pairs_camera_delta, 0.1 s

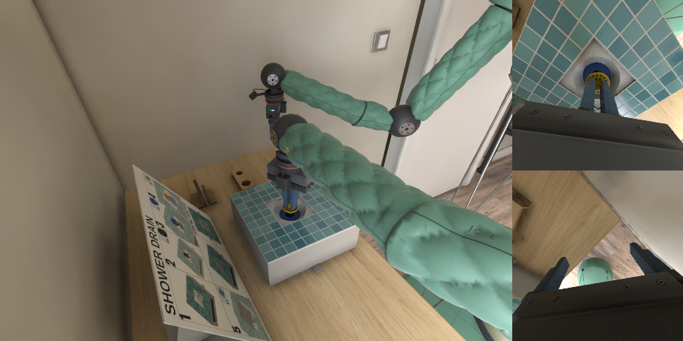R 75 -160 1051, 8 81 59, 19 -59 79, 110. L 92 86 718, 7 81 59, 80 31 -52, 11. Base. Camera 611, -7 -81 -58

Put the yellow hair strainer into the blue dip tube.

R: position x=+0 y=+0 z=+0 rotation rx=-0.1 ry=+0.0 rz=+0.0 | L: position x=+0 y=-1 z=+2 grip=-3 | base forward=+0 left=+0 turn_left=+0.0
